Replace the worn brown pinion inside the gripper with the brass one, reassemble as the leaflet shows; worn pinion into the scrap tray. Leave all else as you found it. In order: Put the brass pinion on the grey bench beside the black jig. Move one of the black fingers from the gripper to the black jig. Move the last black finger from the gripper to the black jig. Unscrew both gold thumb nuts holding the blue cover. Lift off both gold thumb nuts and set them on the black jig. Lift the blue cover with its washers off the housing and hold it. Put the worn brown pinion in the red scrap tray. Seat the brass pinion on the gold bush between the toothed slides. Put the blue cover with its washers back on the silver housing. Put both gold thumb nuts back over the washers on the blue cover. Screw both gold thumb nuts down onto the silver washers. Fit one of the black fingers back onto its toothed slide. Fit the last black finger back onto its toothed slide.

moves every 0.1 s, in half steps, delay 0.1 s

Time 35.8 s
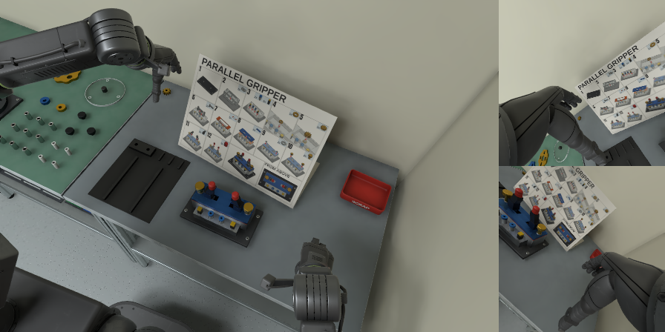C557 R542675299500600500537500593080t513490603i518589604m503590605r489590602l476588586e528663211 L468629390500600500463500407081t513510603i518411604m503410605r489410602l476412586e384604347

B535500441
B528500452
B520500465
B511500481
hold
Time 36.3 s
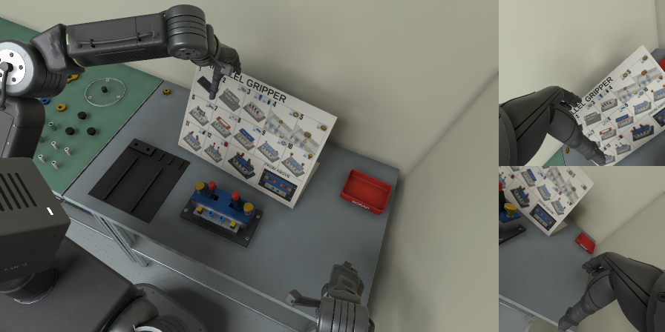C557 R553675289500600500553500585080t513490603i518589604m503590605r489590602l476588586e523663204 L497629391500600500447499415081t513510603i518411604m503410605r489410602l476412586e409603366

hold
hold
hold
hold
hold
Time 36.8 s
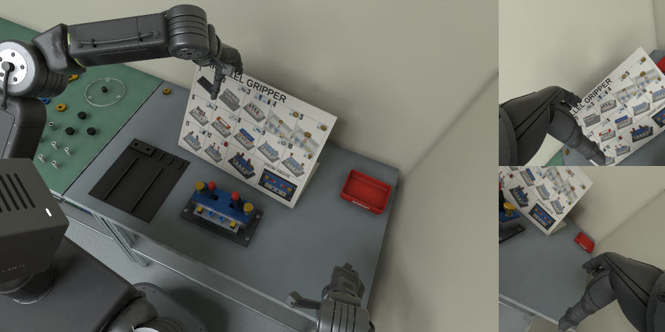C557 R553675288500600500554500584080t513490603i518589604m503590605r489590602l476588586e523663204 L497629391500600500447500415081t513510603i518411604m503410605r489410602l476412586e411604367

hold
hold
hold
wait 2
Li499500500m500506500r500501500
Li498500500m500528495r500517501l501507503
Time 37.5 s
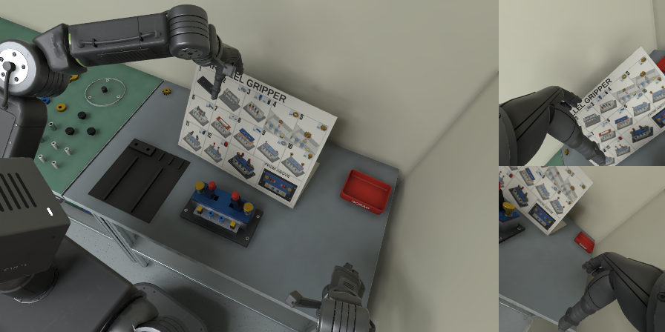C557 R553675289500600500554500584080t513490603i518589604m503590605r489590602l476588586e523663204 L497629391500600500447500415081t513510603i518411604m503411605r489410602l476412586e411604367

Li496500500m501547477r501544490l503531505
Li496500500m502543464r502553464l506551488
Lm502523467r502536457l505545464
Lm501507482r501512468l505522461
Lm500502493l501503477
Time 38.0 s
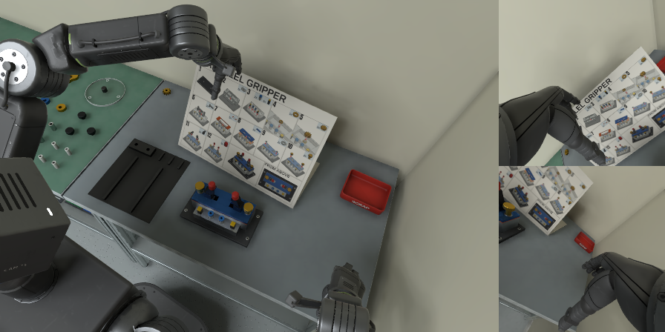C557 R553675289500600500554500584080t513490603i518589604m503590605r489590602l476588586e523663204 L497629391500600500447500415060t513510603i513412604m505463569r491467565l483468565e411604367

Lm500500495l500499493
L494500500t500498501i500503501r500500497l500499497
L486504506t500492501i500508501e490496502
L474512513t500489501i500512501l500500499e476496509
L451526529t500488501i500510500e451500523
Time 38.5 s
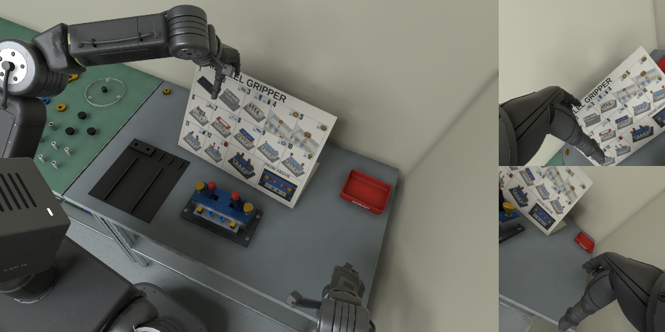C557 R553675288500600500554500584080t513490603i518589604m503590605r489590602l476588586e523663204 L496630392500600500447500415050t513505604i513421607m505463562r491467556l482467550e409603367

L429540544500502500500e429510538
L409552560i500507499e409518548
L396560568t500497498i500509499e399526552
L390564571500502500500t500493499i500504500e395534547
L388566571500504500500t500490500i500504500e393540543
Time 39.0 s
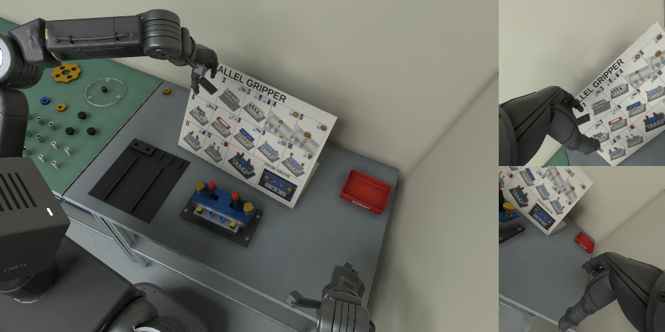C557 R553675289500600500554500584080t513490603i518589604m503590605r489590602l476588586e523663204 L482638401500600500446500416034t513495605i513433605m505463562r491467556l482467550e396605374

L388566571t500490500i501512499m500500499r500499499l500500499e395544535
L388566571t499500500i500502500m500501500l501500500e397548530
L388566571t500498500i500502500l501500500e401550524
L388566571498502500500t499500500i499495501m500500501l500500501e404554520
L388566573t500499500i499497500e408556514
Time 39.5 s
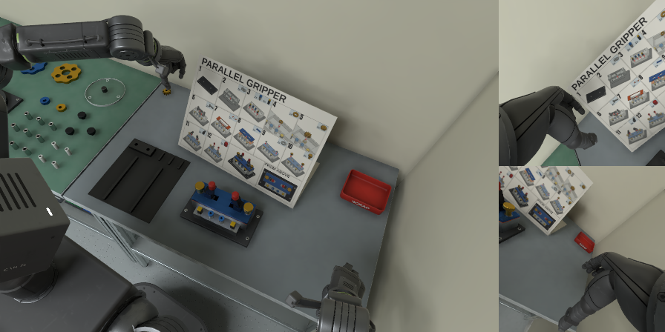C557 R553675289500600500554500584080t513490603i518589604m503590605r489590602l476588586e523663204 L461651416500600500445500417023t513487605i513438605m505464562r492466555l483467550e375614381

L390568575500504500500e414558510
L396572578e426558506
L406578582500504502500
L424586588500504502500
L440592595500506502500
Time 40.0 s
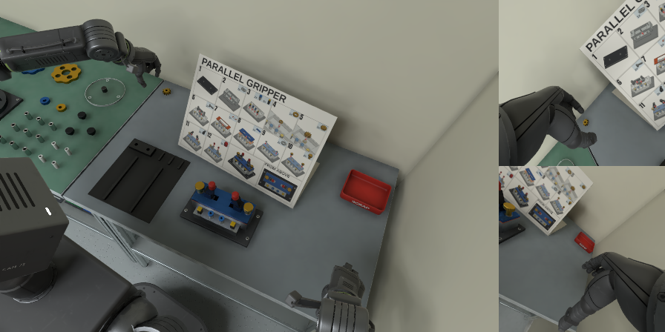C557 R553675289500600500554500584080t513490603i518589604m503590605r489590602l476588586e523663204 L441666431500600500443500418024t513486605i512435605m505463563r491466555l482467550e358625383

L462598599502506500500
L482602600502506500500
L500604600502506500500e555546531
L512604598502508500500e571546532
L518600594502508498500
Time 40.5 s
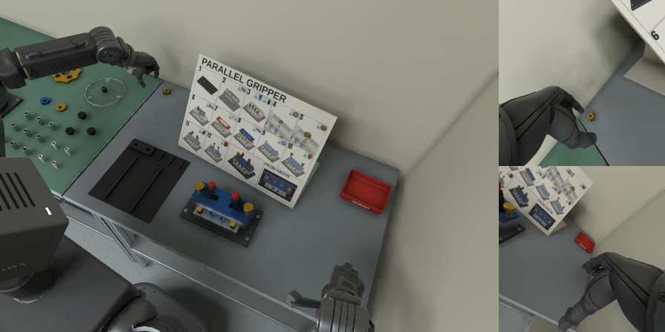C557 R553674289500600500554500584080t513490603i518589604m503590605r489590602l476588586e523663204 L435685451499600499439499421024t513486605i512435605m505463563r491466555l482467550e360635387

L520592587502506498500
L516572568
L513552548504504498500
L509528528
hold
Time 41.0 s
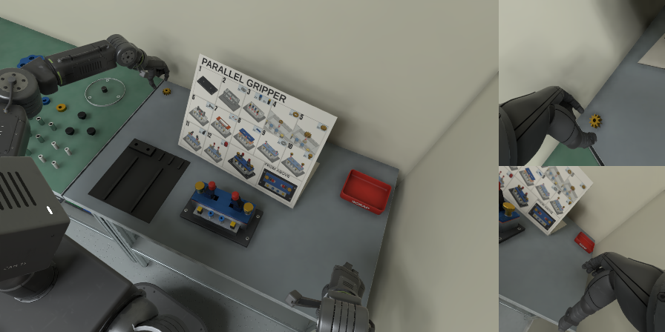C557 R553675289500600500554500584080t513490603i518589604m503590605r489590602l476588586e523663204 L438701466500600499435499424024t513486605i512435605m505463563r491466555l482467550e375647392

L502502504502500500500
hold
hold
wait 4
L498496496
hold
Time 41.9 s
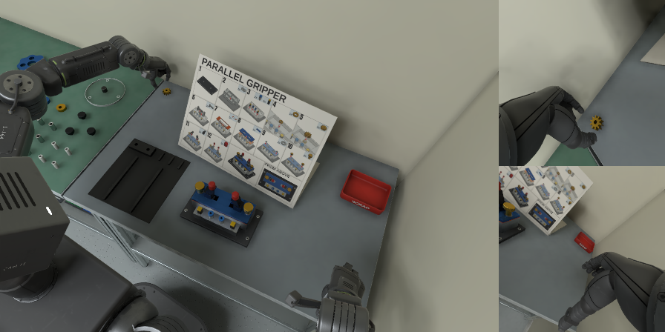C557 R553675289500600500554500584080t513490603i518589604m503590605r489590602l476588586e523663204 L439702467500600500435500424024t513486605i512435605m505463563r491466555l482467550e376647393

L498498498
hold
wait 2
L500502500500504498500t500498500i500502500
L500508502502508498500t500495499i500505499m500500499l500500499
L502520506502518496500t500498500i500502500
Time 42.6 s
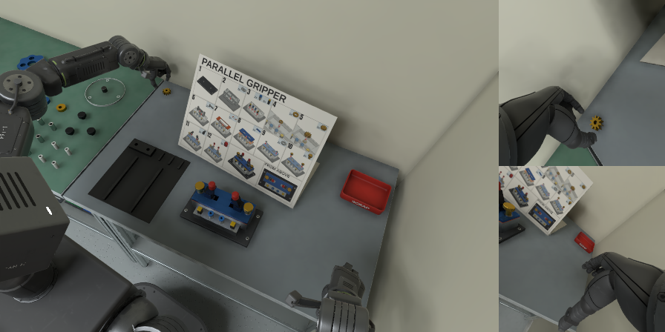C557 R553675289500600500554500584080t513490603i518589604m503590605r489590602l476588586e523663204 L439702467500600500435500424023t513485605i513436605m505463563r491466555l482467550e376647393

L504530510504526496500t500494499i500505499
L506538512504532494500t500501500i500499500m500500501l501500500
L508538512504532494500m500500501
L506536508504524496500i500498501
L502532504504516498500
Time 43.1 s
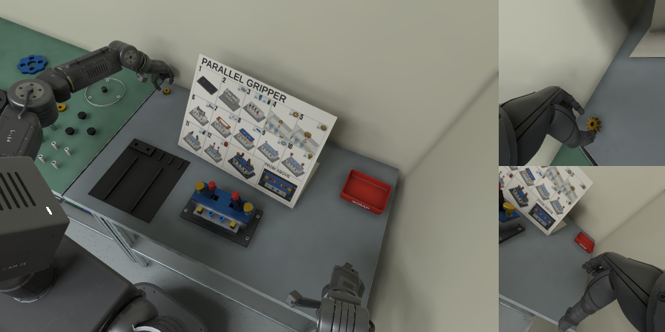C557 R553675289500600500554500584080t513490603i518589604m503590605r489590602l476588586e523663204 L440708469503600502422504437020t513483604i513437605m505464562r491466555l482467550e379654393

L500528502
L498524500t500497500i500503500
L498516498t500495500i500506500
L498510498
Lt500496500i500506500
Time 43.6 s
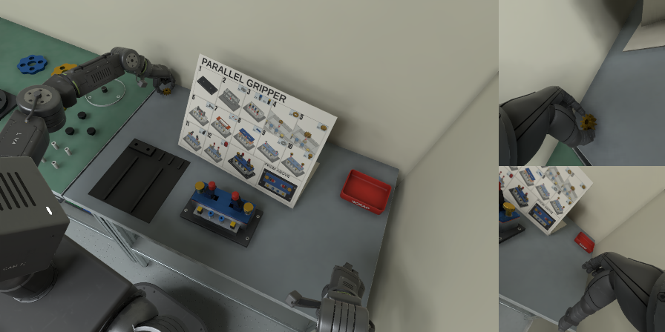C557 R553675289500600500554500584080t513490603i518589604m503590605r489590602l476588586e523663204 L441713470504600503419505441016t513481604i513440606m505464563r491466555l482467550e382659393

Lt500497500i500506500
Lt500501500i500506499
Lt500497499
Lt501489497i502511496m500500498r500500498l500500498
Lt502481495i503515495m500500497
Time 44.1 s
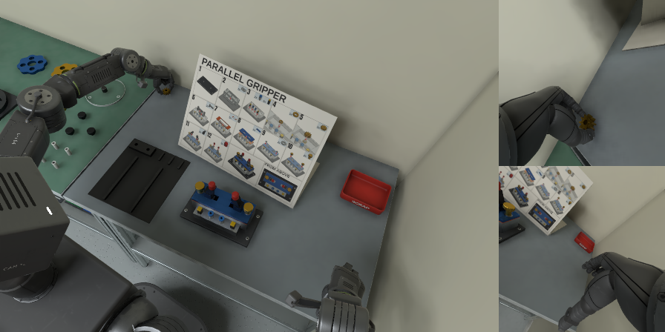C557 R553675289500600500554500584080t513490603i518589604m503590605r489590602l476588586e523663204 L441714470504600503419505441013t513480604i513445605m505464562r491466555l482467550e382659393

Li503516495r500500498
R498494498 L498494498t502482495m500500497r500500498l501500498
R498486498e502486502 L498486498t501486496i501514495r500500498e506486500
R498476498e502476502 L498476498t501492498i500508497m500500497r500500498l501500498e506476500
R498466500e502464500 L498464498t501493499i500507498r500500498l500500498e506464500
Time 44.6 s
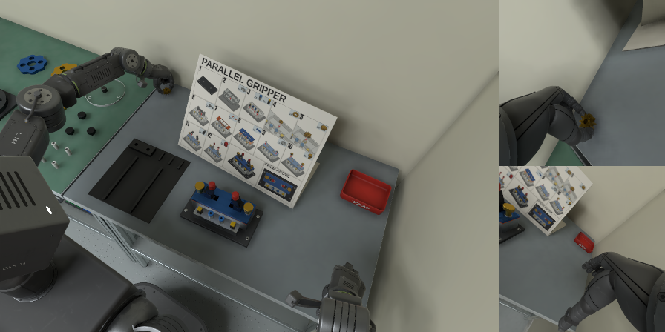C557 R553673289500600500554500584080t513490603i518589604m503590605r489590602l476588586e523663204 L441713470504600503419505441010t513477604i514446605m505463558r492466552l483467547e382659393

R498456498e502454500 L498454498m500500497r500500498e506456500
R498444498e504448502 L500442498i500507498r500500498l500500498e504450500
R498434498e506442504 L498434498m500500498r500499498l500499499e502444500
R498434500e506440504 L498434498e502442500
R498436500e504442504 L498436498e502442500
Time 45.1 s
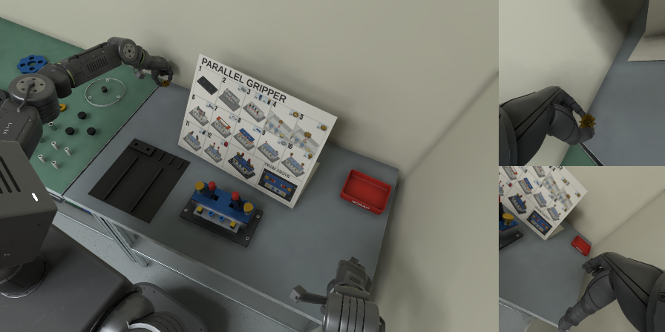C557 R553664289500600500554500584080t513490603i518589604m503590605r489590602l476588586e523654204 L441703470504600503419505441011t513478605i513445605m505463554r492466549l482466544e382650393

R498438498e502440502 L498438498m500499499r500499499l500499499e504442500
R498436498e502438502 L498436498e504440500
R498440498e502440502 L498440498e504442500
R498444498e502444502 L498442498e504446500
R498446498e502446502 L498446498e504450500
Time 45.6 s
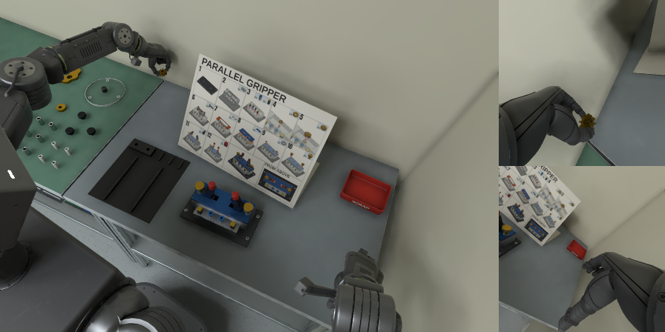C557 R553652289500600500554500584080t513490603i518589604m503590605r489590602l476588586e524643204 L441691470504600503419505441012t513478605i513445605m505463553r492465548l482465543e382638393

R498448498e502446502 L498446498e504450500
R498450500e502450502 L498450498e504452500
R498450500e502450502 L498450496e504450500
R498444498e502446502 L498446496e504446500
R498444498e502444500 L498442498e504448498
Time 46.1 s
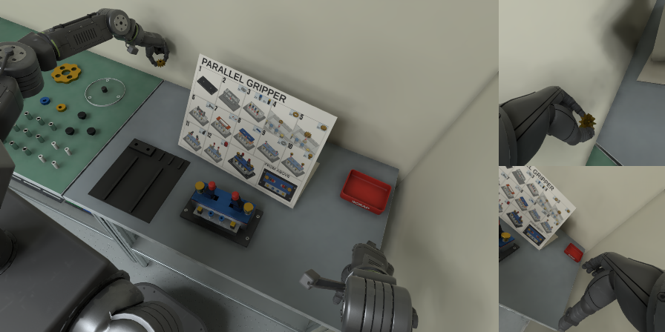C557 R553642289500600500554500584080t513490603i518589604m503590605r489590602l476588586e524633204 L441681470504600503419505441012t513478605i513445605m505463553r492465548l482465543e382628393

R496444498e502444500 L498442498e504448500
R496448498e502448502 L498448498e504452500
R498452498e502452502 L498452498e504456500
R498456498e502454502 L498454498e506456498
R498450500e502450502 L498450498t500492498e506452500
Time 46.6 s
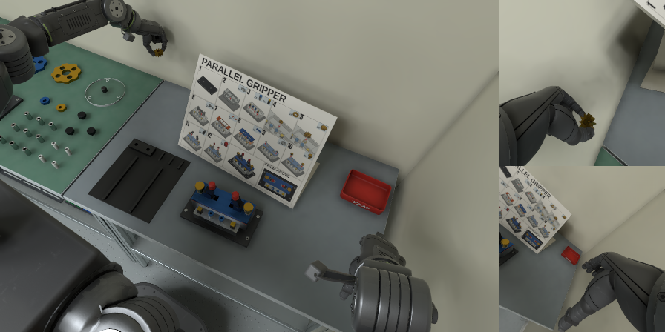C557 R553631289500600500554500584080t513490603i518589604m503590605r489590602l476588586e524622204 L441671470504600503419505441012t513478605i513445605m505463553r492465548l482465543e382618393

R498446498e502444502 L498444496e504446500
R498442498e502442502 L498442496e504444500
R498438498e502438502 L498438498e504442500
R498440498e502440502 L498440498e504444500
R498442498e502442502 L498442498e504446500
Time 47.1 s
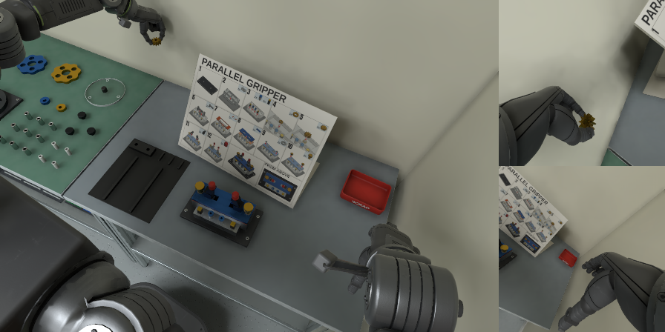C557 R553621289500600500554500584080t513490603i518589604m503590605r489590602l476588586e524612204 L441660470504600503419505441011t513478604i513445605m505463553r492465548l482465543e382607393

R498444498e502444502 L498444498e504448500
R498448498e502448502 L498446498e504450500
R496450498e502450502 L498448498e506450498
R496448500e502448502 L498448498e504450500
R496448500e502448502 L498448498e504452500
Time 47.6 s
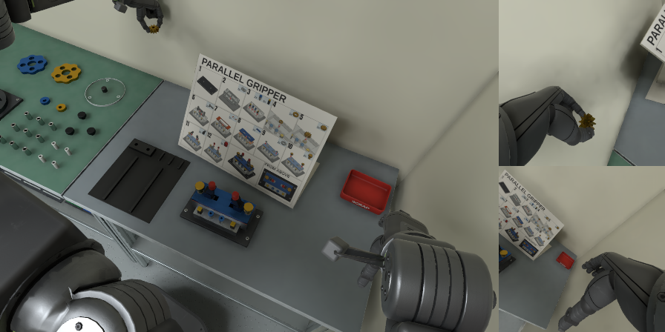C557 R553610289500600500554500584080t513490603i518589604m503590605r489590602l476588586e524601204 L441650470504600503419505441011t513478604i513445605m505463553r492465548l482465543e382597393

R498452498e502450502 L496452496e504454500
R498458498e498448498 L496458496e506456500
R498468498e498458498 L496468496e506464500
R498480498 L498480498e508480500
L498490498e506492500
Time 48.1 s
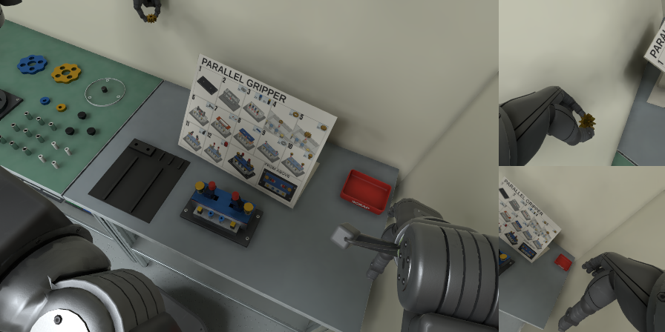C557 R553602289500600500554500584080t513490603i518589604m503590605r489590602l476588586e523592204 L441641470504600503419505441011t513478604i513445605m505463553r492465548l482465543e382587393

Le506498500
hold
hold
hold
hold
R498500498
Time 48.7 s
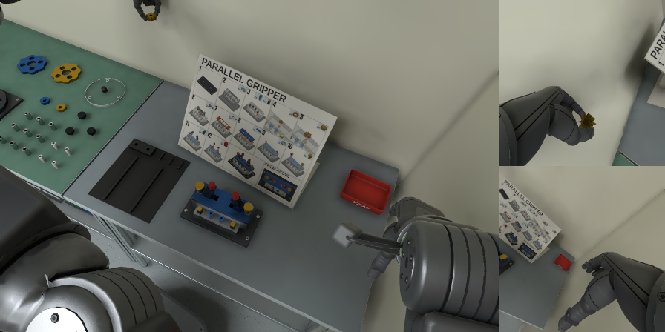C557 R553602289500600500554500584080t513490603i518589604m503590605r489590602l476588586e523590203 L441641470504600503419505441011t513478604i513445605m505463553r492465548l482465543e382586393

R504508494500504500500
R516522486500510500500e494514498
R529542477498518500500e488530494
R541566467498524500500e480544492
R547592461496528500500e472560489
R547616459496532502500e468574495
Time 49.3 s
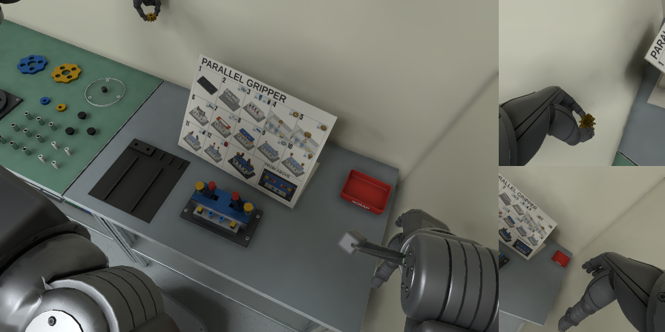C557 R557607286499600499560501580080t513490603i518589604m503590605r489590602l476588586e521594202 L441641470504600503419505441011t513478604i513445605m505463553r492465548l482465543e382586393

R539640463496532502500e462590503
R527662475496530504500e458604511
R506678494494526504500e455614523
R483686522494518504500e455620539
R459684553496510504500e457622555
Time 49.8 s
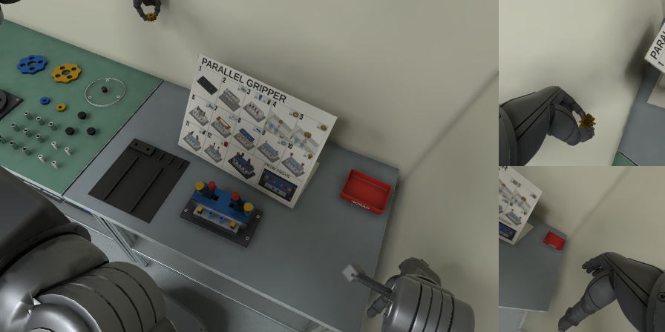C557 R565635280496600497575505566080t513490603i518589604m503590605r489590602l476588586e513611203 L441641470504600503419505441011t513478604i513445605m505463553r492465548l482465543e382586393

R438674583498500502500e456620567
R419654610502492500500e460614579
R405630628504486498500e464604587
R399600638506482496500e468590589
R401574636508478494500e472576585
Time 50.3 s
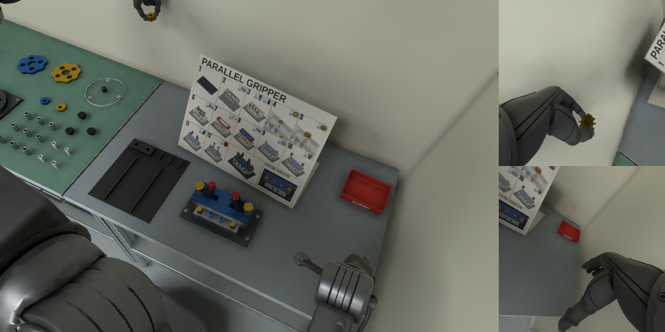C557 R554668295494600495576508565080t513490603i518589604m503590605r489590602l476588586e505634215 L441641470504600503419505441011t513478604i513445605m505463553r492465548l482465543e382586393

R407548622508478492500e476560577
R422530602508482492500e482544564
R442516573508486494500
R465508543
R482504520
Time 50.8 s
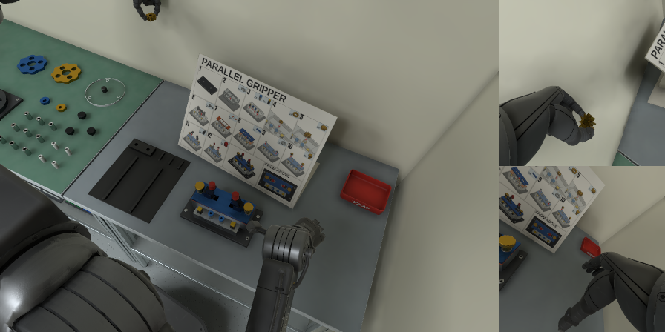C557 R538679318499600498568502574080t513490603i518589604m503590605r489590602l476588586e501646229 L441641470504600503419505441011t513478604i513445605m505463553r492465548l482465543e382586393

hold
hold
hold
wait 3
R498496496
hold
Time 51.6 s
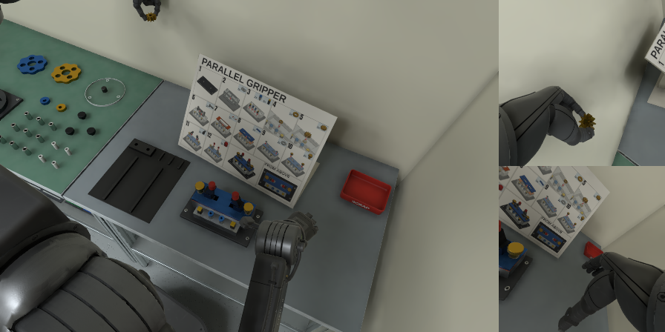C557 R535680320500600500566500575080t513490603i518589604m503590605r489590602l476588586e500646231 L441641470504600503419505441011t513478604i513445605m505463553r492465548l482465543e382586393

hold
hold
hold
B499497505
B495490518
B489479536
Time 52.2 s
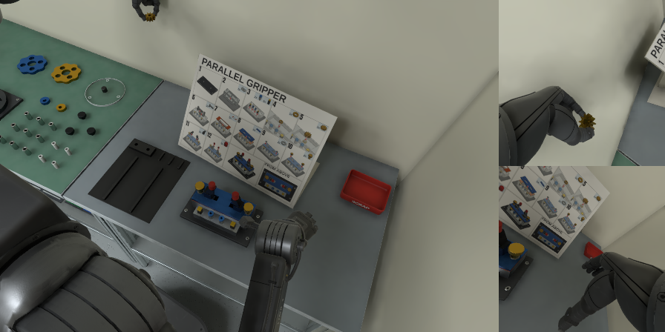C557 R535679321500600500565501576080t513490603i518589604m503590605r489590602l476588586e500646230 L439641470504600503420505440011t513478604i513445605m505463553r492465548l482465543e382586393

B485470551
B483464560
B483463562
B484467557
B487474544
